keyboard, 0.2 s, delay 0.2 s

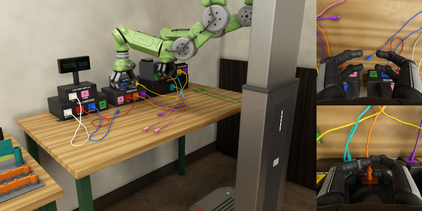R 46 358 1662, 0 100 1, -75 0 -66, 0, tips 15 -1 128, 18 6 132, -18 10 129, -18 -10 129. L -172 331 1288, 0 100 0, -75 0 -66, 27, tips 18 21 131, 18 -21 131, -18 -21 131, -18 21 131. Base. Camera 477, -1 31 95, 100 2 0

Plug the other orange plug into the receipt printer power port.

-
